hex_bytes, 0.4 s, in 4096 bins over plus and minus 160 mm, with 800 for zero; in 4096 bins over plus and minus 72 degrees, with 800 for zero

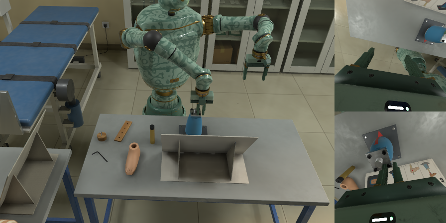R 184 962 1199, 2 100 -2, 100 -2 -5, 15. L 450 805 1290, 0 100 -1, -100 0 3, 85. Base. Camera 1868, 1 62 78, 100 -1 0

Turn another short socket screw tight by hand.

7FD7FD702801800782DCB8008008008008008003A8800800800
